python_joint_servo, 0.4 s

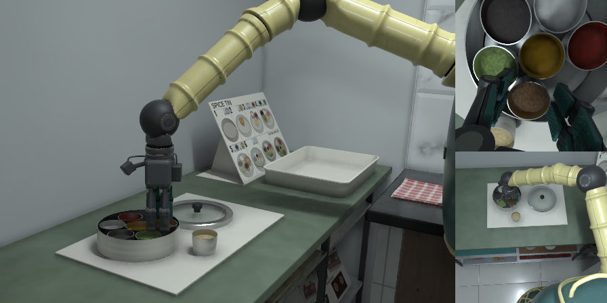R joints 115 -4 42 81 132 52 34, 777 153 75, -1 0 -100, 41 -91 0, 57. Torso joints 710. Base. Camera 207 1082 498, 39 -89 -23, -91 -41 4
arm.servo_j([1.999, -0.062, 0.730, 1.420, 2.296, 0.902, 0.595])
arm.gripper.move(0.057)
torso.move(0.710)
base.move(0.000, 0.000, 0.000)

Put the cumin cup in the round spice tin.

arm.servo_j([1.997, -0.063, 0.728, 1.419, 2.294, 0.899, 0.597])
arm.gripper.move(0.067)
